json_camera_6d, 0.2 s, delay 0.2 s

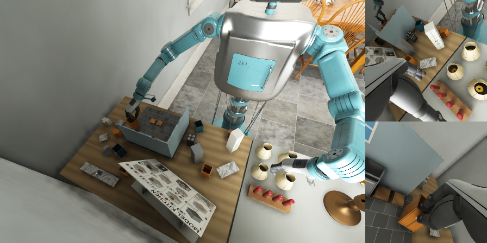R -298 -23 1013, -7 64 76, -75 47 -47, 0, tips 15 39 124, 24 51 126, 6 53 125. L 411 207 610, 35 68 65, 75 21 -63, 96, tips 15 12 123, 21 -106 124, 4 -106 125. Base. Camera 917, -6 -56 -82
{"right": {"position": [-0.298, -0.023, 1.013], "rotation": [0.661, 0.602, -0.448, -0.747, 0.472, -0.468], "gripper": 0.000, "thumb": [0.015, 0.039, 0.124], "index": [0.024, 0.051, 0.126], "middle": [0.006, 0.053, 0.125]}, "left": {"position": [0.411, 0.207, 0.610], "rotation": [0.564, -0.702, 0.435, 0.750, 0.215, -0.626], "gripper": 0.096, "thumb": [0.015, 0.012, 0.123], "index": [0.021, -0.106, 0.124], "middle": [0.004, -0.106, 0.125]}, "base": [0.000, 0.000, 0.000]}

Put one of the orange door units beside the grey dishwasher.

{"right": {"position": [-0.263, 0.044, 0.977], "rotation": [0.855, 0.400, -0.329, -0.517, 0.619, -0.591], "gripper": 0.000, "thumb": [0.017, 0.051, 0.120], "index": [0.022, 0.044, 0.123], "middle": [0.006, 0.047, 0.122]}, "left": {"position": [0.411, 0.207, 0.610], "rotation": [0.564, -0.702, 0.435, 0.750, 0.215, -0.625], "gripper": 0.096, "thumb": [0.015, 0.012, 0.123], "index": [0.021, -0.106, 0.124], "middle": [0.004, -0.106, 0.125]}, "base": [0.000, 0.000, 0.000]}
